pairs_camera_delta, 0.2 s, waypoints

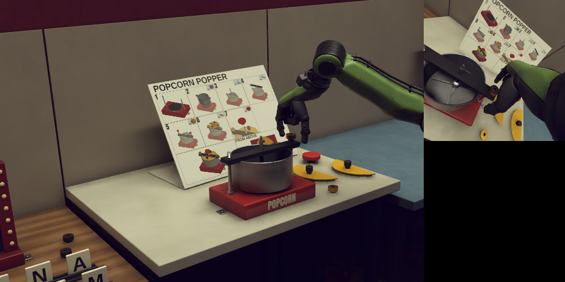R 201 -16 1358, 5 96 28, -56 -21 80, 43, tips 15 7 125, 16 87 125, 6 44 73, -10 40 65. Base. Camera 528, -5 -96 -28

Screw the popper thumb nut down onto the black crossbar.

position x=+2 y=+0 z=-4 rotation rx=+0.1 ry=+0.0 rz=+0.0 grip=+1 thumb thumb_x=+0 thumb_y=+0 thumb_z=+0 index index_x=-1 index_y=+0 index_z=+0 middle middle_x=+0 middle_y=+0 middle_z=+0 ring ring_x=+0 ring_y=+0 ring_z=+0 | base forward=+0 left=+0 turn_left=+0.0
